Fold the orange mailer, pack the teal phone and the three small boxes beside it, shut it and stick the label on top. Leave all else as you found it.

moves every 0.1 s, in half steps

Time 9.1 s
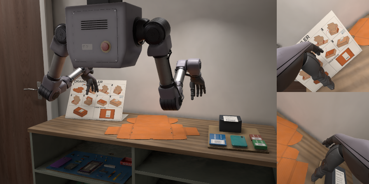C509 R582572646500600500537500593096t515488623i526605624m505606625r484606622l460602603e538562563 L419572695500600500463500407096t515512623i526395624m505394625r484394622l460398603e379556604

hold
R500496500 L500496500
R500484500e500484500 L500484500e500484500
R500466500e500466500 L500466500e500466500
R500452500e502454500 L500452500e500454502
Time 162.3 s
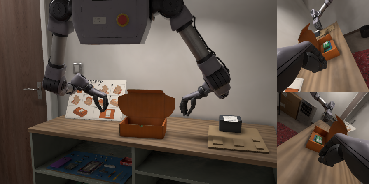C509 R564589607481598499410483539001t515538625i521552626m505554625r489551621l470554610e581530527 L445589631517598492402517500000t515459625i521448625m505450625r489449622l471448609e400539563

Rt500505500i500498499
Rt501510497i500494498m500497499
Rt502517493i499491496m500495498
Rt501509497i500496498m500498499
Rt501503499i500499499m500499500
Rt501502499i500501500m500501500
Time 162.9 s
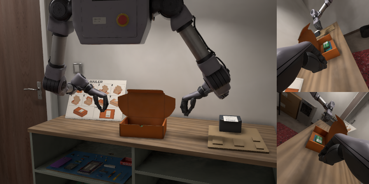C509 R564589607481598499410483539000t514540625i521549625m505550625r489551621l471552610e581530527 L445589631517598492402517500000t515459625i521448625m505450625r489449622l471448609e400539563

Rm500501500
Rm500499500
Rt501505499m500499500
hold
Ri500501500
Rt501503499i500502500
hold
hold
hold
Rt501504499
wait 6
Ri500502500
Ri500502500
Ri500502500
Ri500502500
Ri500502500
Ri500502500
Ri500502500
Ri500502500
Rt500503499i500502500
Ri500502500
Ri500502500
Ri500502500
Ri500502500
Ri500502500
Ri500502500
Ri500502500
Ri500502500
Ri500502500
Ri500502500
Ri500502500
Ri500502500
Ri500502500
Ri500502500
Ri500502500
Ri500502500
Ri500502500
Ri500502500
Ri500502500
Ri500502500
Ri500502500
Ri500502500
Ri500502500
Ri500502500
Ri500502500
Ri500502500
Ri500502500
Ri500502500
Ri500502500
Ri500502500
Rt501504499
hold
hold
Ri500502500
Ri500502500
Ri500502500
Ri500502500
Ri500502500
Ri500502500
Ri500502500
Ri500502500
Ri500502500
Ri500502500
Ri500502500
Ri500502500
Ri500502500
Ri500502500
Ri500502500
Ri500502500
Ri500502500
Ri500502500
Ri500502500
Ri500502500
Rt501503499i500502500
Ri500502500
Rt501503498i500502500
Ri500502500
Rt501504499i500502500
R502502519501496496500t501504499i500502500 L503502517502504502500
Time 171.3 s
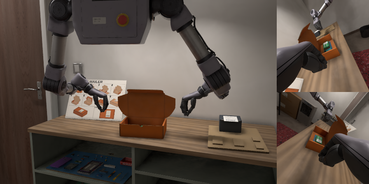C509 R564589607481598499410483539000t514539624i521549625m505550625r489551621l471552610e581530527 L445589631517598492402517500000t515459625i521448625m505450625r489449622l471448609e400539563

R509506549502488490500i500502500 L509506547507510507500
R515508580505484487500i500502500 L518508577510514512500
R516510597505480483500i500502500 L523510592511518514500
R509512593505482485500i500502500 L530512587510516512500
R497514589504488489500i500502500 L536516578507510507500
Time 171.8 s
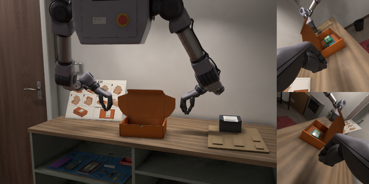C509 R567591624491600500404491527000t514539624i521549625m505550625r489551621l471552610e575530551 L449591648508600497401509512000t515459625i521448625m505450625r489449622l471448609e410533582

R486514564i500502500 L537514552505504505500
R476508528500498498500i500502500 L530508516
R474506495i500502500 L523506486
R477502483i500502500 L517504475500500500500
R479502480i500502500 L513500474
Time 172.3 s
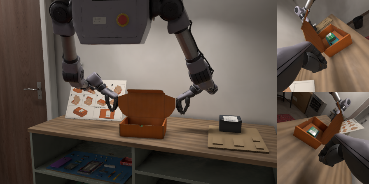C509 R563594634495600501403495523000t514539624i521549625m505550625r489551621l471552610e571529558 L457594655505600499401505516000t515459625i521448625m505450625r489449622l471448609e416531587

R480500478i500502500 L509500473
R481502474t500504499i500502500 L508502469
R479504470i500502500 L509506463
R478508467i500502500 L510508461
R474510466i500502500 L512510460
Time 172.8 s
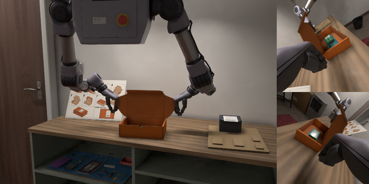C509 R557594627494600501403494523000t513539624i521549625m505549625r489551621l471552610e570533549 L459594646505600500401505516000t515459625i521448625m505451625r489449622l471448609e416536578

R469512470i500502500 L518512461
R464514473i500502500 L522514459
R464512477i500502500 L523514464
R466510485i500502500 L523508474
R477506494i500502500 L517504485
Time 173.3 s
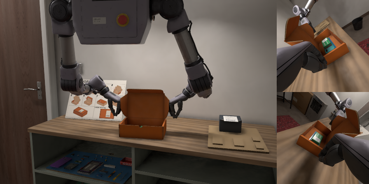C509 R550596621494600502403493523000t513539624i521549625m505549625r489551621l471552610e567536542 L464597638506600499401506516000t515459625i521449625m505451625r489449622l471448609e418540570

R488504498498500498500i500502500 L509502494
Ri500502500
Ri500502500
Ri500502500
R500500502i500502500
Ri500502500
Ri500502500
Ri500502500
Ri500502500
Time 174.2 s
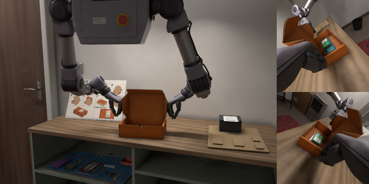C509 R548597620494600501403494523000t513539624i521549625m505549625r489551621l471552610e566537541 L465597636505600499401505516000t515459625i521449625m505451625r489449622l471448609e419540569

Ri500502500
Ri500502500
Ri500502500
Ri500502500
Ri500502500
Ri500502500
Ri500502500
Ri500502500
Ri500502500
Ri500502500
Ri500502500
Ri500502500
Ri500502500
Ri500502500
Ri500502500
Ri500502500
hold
Rt501505499
hold
R498500500 L502500498
R483502491500508500500t501504499i500502500 L513502486500494500500
R467504483500514500500i500502500 L528506473500486500500
R458506486498512500500t501503499i500502500 L536506470
R460502498i500502500 L540502483500496500500
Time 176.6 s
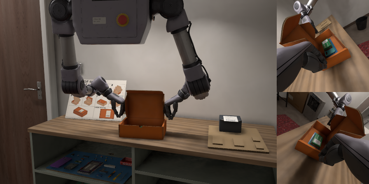C509 R542598618495600501405494530000t514539624i521549625m505549625r489551621l471552610e563539537 L470598632505600499401505509000t515459625i521449625m505451625r489449622l471448609e422542564

R462500509i500502500 L540498493
R466500508t501504498i500502500 L536500493
R469500504i500502500 L530502492
R479500504i500502500 L521500498r500498500
R502498500i500502500 L498498502
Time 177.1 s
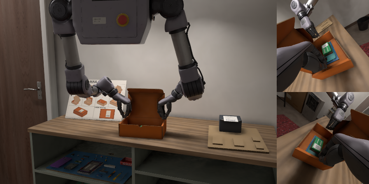C509 R534598620494600501405494530000t514539624i521549625m505550625r489549621l471552610e557540538 L478598631506600499401506509000t515459625i521449625m505450625r489451621l471448609e428542562

R529498495i500502500 L473498505
R557494489i500502500 L443494511
R578490484i500502500 L424490516
R589482484i500502500 L411480520
R587472482i500502500 L413470518r500499500
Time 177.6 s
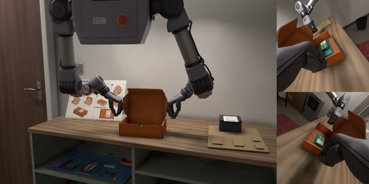C509 R550595617494600501405494530000t514539624i521549625m505550625r489550621l471552610e568537536 L463595634506600500401506509000t515459625i521449625m505450625r489450621l471448609e416541564

R574454484501500504500t500498500i501508501m500506500r499506501l499506501 L424454514499500496500t500502500i500497501m500494501r499494501l499494501
R556444486504500509500t500485501i502520502m500516501r499514501l496517501 L444444507500500492500t500515500i501485501m500484501r499486501l497484501
R530460492t500475501i503530501m500526502r498524501l496521500 L469460502500500492500t500524500i502477500m500475500r498475501l496481501
R511484496i502522500m500518500r498518500 L488484500t500522500i502479500m500481500r498482500l496481499
Rt501488499i501514498m500512499l498508499 Li501486499m500487499
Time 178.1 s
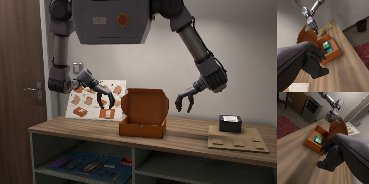C509 R562585614490599503405490530041t514518625i523575627m505573626r487572623l467572610e580531532 L450585636511599499401511509037t515479625i523428626m505427626r487427623l467428610e405539566

Rm500506499r499506499l499507499 Lm500494500r499494499l499493499
Rt501499500i500502499
hold
Ri500499500
Rm500499500
Rt500495501i500506501m500492497r500496499l500499500
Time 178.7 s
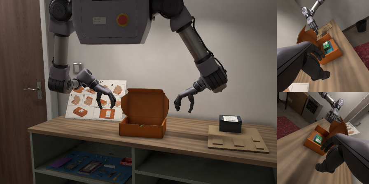C509 R562585614490599503405490530050t515514624i523579626m505579625r486578622l465579609e580531532 L450585636511599499401511509048t515485625i523422625m505422625r486421622l465421609e405539566

Rt500486501i501515501m500477482r501481489l503486498
Rt500479500i502522500m500469464r503463467l507465484
Rt500480498m500478459r502469452l508461463
Ri501510498m500489473r501484462l504476458
Rl501494469
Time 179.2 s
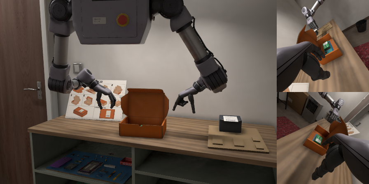C509 R562585614490599503405490530069t515490624i526602625m505545581r489539574l473536574e579531532 L451585636511599499401511509048t515485625i523422625m505422625r486421622l465421609e405539566

Rm500499493r500499494l500500489
Rm500500495r500501496l500500496
Rl500501498
Rr500501498
R500498500500500502500t501505501i500496501 Lt500499500i500502500m500502500r500502500l500501500
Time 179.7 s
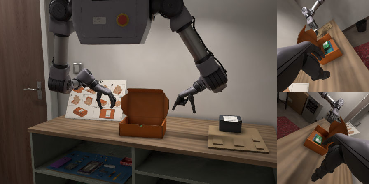C509 R562585614490599503405490530071t515488623i526604625m505544574r489540566l473538560e579531532 L451585636511599499401511509048t515485625i523422625m505422625r486421622l465421609e405539566

R497488507504500513500t500508501i499493501 L508494514490494498500
R490474519507498526500t500508501i499491501 L519486530478486496500t500499500m500501500
R489464526510498534500t500506500i500495500 L527478542473482495500
R489462526511500537500t500505500i500496500 L527478542471480494500
R487464524511500537500t500505500i500496500 L525480539471480492500
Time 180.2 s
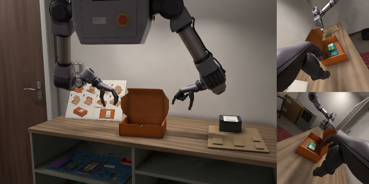C509 R559578619468594510410467528055t515499624i525594626m505544574r489540566l473538560e579531536 L455581642515597482401515495045t515484625i523423625m505423625r487423622l465422609e409536576

R487466526512500535500t500501500i500499500 L523480539471480492500
R486466528512500535500t500506500i500496500m500500499r500500499l500500499 L525480539471480494500
R487466526511500537500t500501500i500501500m500500501r500501500l500500499 L525480539471482494500
R485466524511498537500t500501500i500501500m500500501r500500501 L523480539473482493500
R483466525511498537500i500499500r500500501l500500501 L525480539473480493500
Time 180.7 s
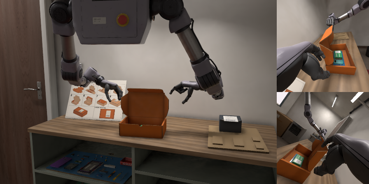C509 R554568626439577519426436522050t515503624i525592626m505543575r489540566l473538559e575532544 L462576652526588460405516473045t515484625i523423625m505423625r487423622l465422609e414528591

R476470530512500535500t500499500l500500501 L536482535471480494500
R467472534510500534500m500500499 L549484530473480495500
R450486537508500524500 L561488510482486497500
R436502537504500513500 L567496488492494498500
R451510521 L548500483
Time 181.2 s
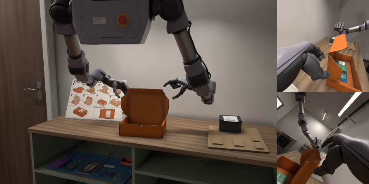C509 R543562635422558524445418516050t515502624i524590626m505544574r489540566l473538560e566533555 L476572656536578448410513458045t515484625i523423625m505423625r487423622l465422609e422523598

R480504510 L522500492
R498500502
L500500500
R500502498t500501500
R493506497502496498500t500502500i500499500 L507504493498500500500
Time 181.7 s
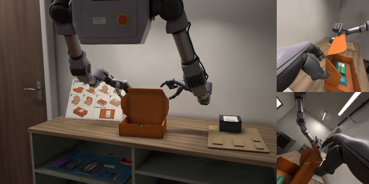C509 R540563636422557524445418516049t515503624i524590626m505544574r489540566l473538560e564534556 L479572655536578448410513458045t515484625i523423625m505423625r487423622l465422609e423524597

R483512495503494494500t500507500i499494500m500500499r500500498l500500498 L519506487i500499500
R474512495503496494500t500501500i500499500m500500501r500500499l500500499 L525504485
R473506495501502496500m500500501 L525502485502496500500t500501500m500499500r500499500l500499500
R474502495500506500500r500500501l500500501 L519502485502492500500i500499500
R479502492498508502500t500499500 L515502485502488498500m500499500
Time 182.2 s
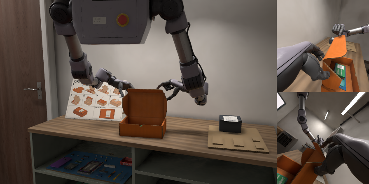C509 R534565635423560524442420514048t515504624i524589626m505543575r489540566l473538559e561536553 L485573651537578449411513455048t514485625i523422625m505422625r486422622l465422609e426528592

R485502491500506500500 L509500485504490499500m500499500r500499500
R488502488504504499500 L505500485507494497500t501499500
R490506478513498494500t501502500i500499500 L502502480513498494500
R488512465525494488500t501508500i500494500m500500498r500500499l500500499 L495504471522500494500t502498500
R488516457530492483500i500493500m500500497r500500497l500500498 L493506462528500493500t502497499
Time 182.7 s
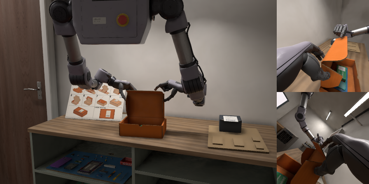C509 R531566630427561530438422507046t515504624i524587626m505544574r489540566l473538559e560538545 L485573647542581460414521453050t514487625i523422625m505422625r486421622l465421609e425535581

R488520457530492483500t501509501i500494500m500500497l500500497 L493508462528500493500
R489522461530492481500t501509500i500494499m500500497r500500497 L493508464528500493500t502497500
R489524463528494481500m500500497r500501498l500501498 L492510466528500493500t502497500
R489526463527496479500t500507500i499494500 L494512466528500493500
R488528465527498479500t500507500i499494500r500500499 L494514466528500493500
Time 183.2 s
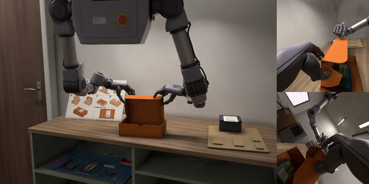C509 R528572620436564543425435484036t514511624i524580625m505544569r489541562l473539556e561540533 L483575639547586482416537461048t515485624i523422625m505422625r486421622l465421609e422542564

R490530468527500479500t501507500i500494500r500500499 L494516468528498493500
R490532469527502479500t501507499i500494499m500500499 L494518468528498493500
R491534472527504479500t501507499i500493499l500500499 L494520468528500493500
R492534476526506481500t501507499i500493499r500500499 L495522471528500493500
R492536478526508481500i500493500m500500499 L495522473530500493500t501497501
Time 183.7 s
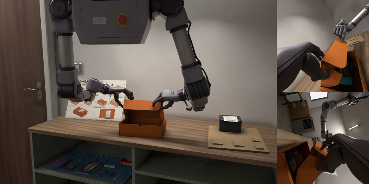C509 R527579614449563559415455474030t515516624i523577625m505544568r488541561l473539555e559540519 L482579632552586503418550471048t515485624i523422625m505422625r486421622l465421609e420544549

R492536478524510480500t500506500i499492500r500500499l500500499 L495524473528500493500
R493536482524512482500m500500498r500501499 L496526477528500493500
R492538486524514482500t501506500r500501498l500500499 L498528477528500493500
R494538489523514486500t501506500 L498528479528500493500
R494538487524510490500t500504500i500498500r500499500 L496530479530500493500
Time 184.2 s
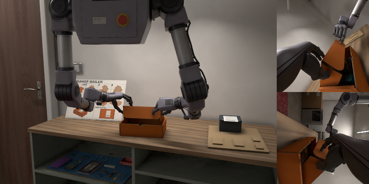C509 R526590609467553578406478476024t515519624i523572626m505544566r488542558l473539554e553540507 L481586625557578527422562487048t515485625i523422625m505422625r486421622l465421609e421545538

R496536489524506492500t501503500i500499500m500500501r500499502l500500501 L496532481527500495500t501498499
R496536491522502494500t501502500i500500499m500500502 L497532483527500495500
R497532495519502496500t501501500m500500503r500500503l500500502 L498526487523500494500
R498526498515502497500i500501500m500500503l500499502 L498522489519500496500
R500520500513500496500m500500503r500500502l500499502 L497518493515500497500
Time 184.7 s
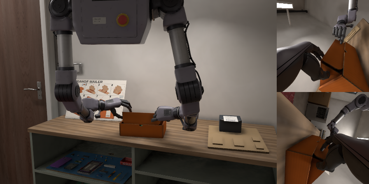C509 R525598606472539588404487475025t515519625i523573625m505544569r489541562l473538556e548541506 L480593622561566543426567502047t515484624i523422625m505422625r486421622l465421609e422545534

R500516500511500498500t500501500r500499502l500499502 L499514496513500496500t501499500
Rm500500502 L500508498
Rr500500502l500500501 L500504498
R499500504500500500500r500500501l500500501 Lt501500500
Rm500500501
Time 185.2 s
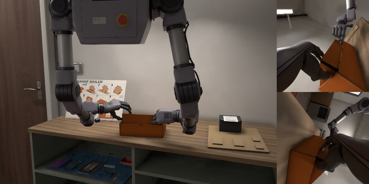C509 R525600606472535589404490474026t515518625i523574625m505543572r489540564l473538558e547541506 L479595621562563547427568506047t515484624i523422625m505422625r486421622l465421609e423545534

L500500500500500502500t501501501i500499500m500499500r500499500l500499500
R506498499500498502500 L500498502502498511500t501502501i500498500m500498500r500498500l500498500
R513498494500496502500r500500501 L497494504504496523500t501501500i500499500m500499500r500499500l500499500
R526492483500496500500 L498494502506496532500t501504500i500496500m500496500r500496500l499496500
R538484471t501500500i500501500m500500502r500500501l500500501 L494498497507498536500t500501500i500499500m500499500r500499500l500499500
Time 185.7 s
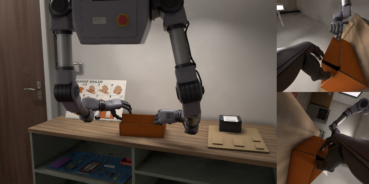C509 R528599604470535589405490472025t515519625i523574625m505543573r489540565l473538558e550540506 L479594622551570550417556506052t516487625i524419625m505420625r486419622l465419609e422544530

R561476469497502504500t500498500i500502500r500500501 L495506495506502532500t499504500i500496500m500496500r500496500l499496500
R582468475495504507500t500502500i500499500 L495514493507504528500t499501500i500499500m500499500r500499500l500499500
R589472472489508516500t500505500i500496500 L497518493506506523500t499503500i500498500m500497500r500497500l499497500
R582486465482516529500 L499522494505504517500t500501500m500499500l500499500
R571498459477520536500t500504500i500496500 L499522494504502513500i500501500r500499500
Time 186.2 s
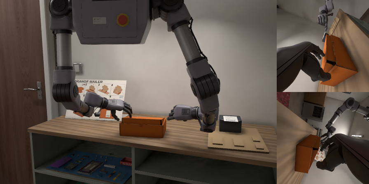C509 R548593596471539587405476479020t515522625i523571625m505543574r489540566l473538559e563534499 L477598621535577554407534511060t515490625i524414625m505416625r486416622l464415609e422544528

R563504459475520536500t500505499i500496499m500500499 L499520494502502511500i500501500
R562506461475520536500t500501500i500500501m500500499 L501516496502502511500i500502500
R558506462475520536500t500501500i500499500m500500499 L500514498502500511500i500503500
R558504462475520536500t500506499i499494499m500500499r500500499l500500499 L500512498502500511500
R560506461474520538500t500499500i500499500m500500501r500499500l500500501 L502510498502500509500i500504500
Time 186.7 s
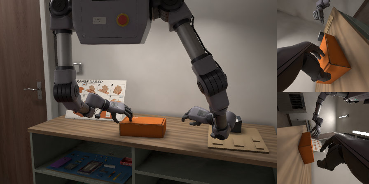C509 R563594586471548583416446502016t515525624i522569626m505543573r489540566l473538559e569531497 L477602620528579555404526512060t515490625i524414625m505416625r486415622l464415609e423544527

R560506461475522536500t500498500r500500501l500500501 L500510498501500506500
R560506461475522536500r500500501 Li500504500
R559506460475520536500 L498494500
R560506463475520536500 L498478500m500501500r500501500l500501500
R560506463475520536500 L495456503t500496500i500503500m500505500r500505500l501505500
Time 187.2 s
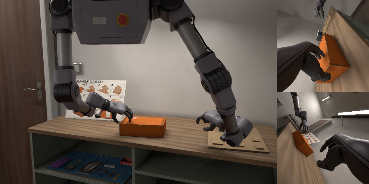C509 R580596574468557575444424534017t515525624i522568626m505543574r489540567l473538560e572529497 L477601620525579555403522512058t515490625i524418625m505416625r486416622l464415609e423544526

R562506463474520538500 L491438506498502498500t500493500i499506500m500508500r501508500l502508500
R558506464475520536500 L484444497488504488500t500490500i499508500m500510500r501510500l502509500
R557506466477520534500 L481460482478506475500t500489500i499510500m500511500r501510500l502509500
R539506475483514523500 L481480472472506468500t500489500i499510500m500511500r501511500l502510500
R516502491 L484492468472506466500t500490500i499511500m500511500r501511500l502510500
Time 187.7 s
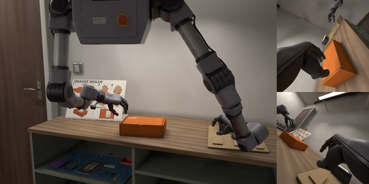C509 R595598564461561569477421557017t515525624i522568626m505543574r489540567l473538560e575529500 L473589616539581543408538512031t515477625i523430625m505431626r487430622l467429609e416544527

L484496468472506466500t500489500i499511500m500506500r501510500l502510500
L484498466470506468500t500495500i500505500m500506500r500505500l501505500
L484498466470508468500t500495500i500504500r500503500l501503500
L484498466472508468500t500496498i500503499m500502499
L484498466472506468500t500499500i500501500m500501500
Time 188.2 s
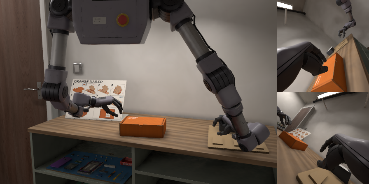C509 R595598564461562569477422558017t515525624i522568626m505543574r489540567l473538560e575529500 L470588606565574518425566503011t515466624i522440625m505440625r488440622l469439609e411543529

L486500467472506468500t500499500
L490500476480504478500
hold
hold
hold
hold
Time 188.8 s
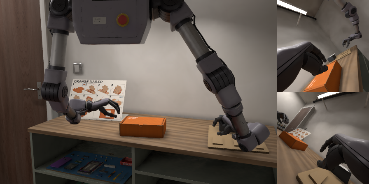C509 R595598564461562569477422558017t515525624i522568626m505543574r489540567l473538560e575529500 L468587601576564507436577494010t515465624i522440625m505440626r488440622l469439609e410543530

hold
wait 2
B500498501
B503490505
B507478511
R506498501 B511466516
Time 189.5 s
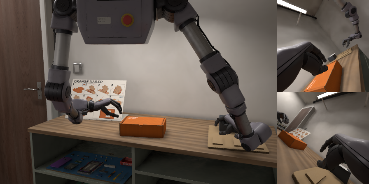C509 R600598568460562568476422557017t515525624i522568626m505543574r489540567l473538560e580529502 L473587602576564509436576493010t515465624i522440625m505440626r488440622l469439609e414543529

B515455521
L504502501 B518446526
B520441529
B521440530
B521442529
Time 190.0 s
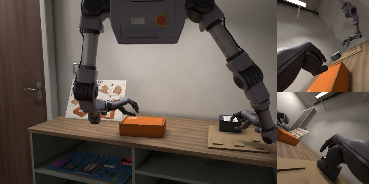C509 R626598587453562563470422555017t515525624i522568626m505543574r489540567l473538560e610529519 L496588608575564516437577487010t515465624i522440625m505440626r488440622l469439609e443543530

B519445527
B516452523
B513461519
B509473513
B505485507
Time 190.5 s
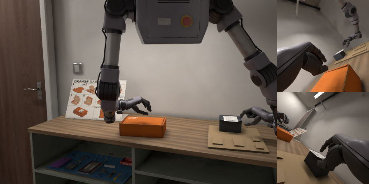C509 R643598602449562560467422552017t515525624i522568626m505543574r489540567l473538560e634529536 L511588615574564521438577482010t515465624i522440625m505440626r488440622l469439609e467543533

hold
hold
hold
hold
hold
